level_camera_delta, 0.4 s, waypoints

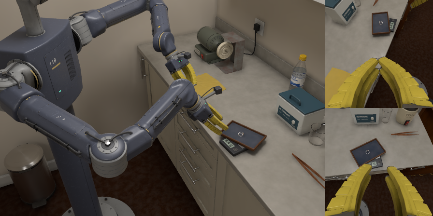R 179 816 955, 63 77 12, 19 0 -98, 39. L 91 819 1235, 50 76 -41, -64 0 -77, 0. Camera 1854, -3 60 80, 100 5 0

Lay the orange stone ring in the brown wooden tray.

R500500500500500500499 L500500500500500500536
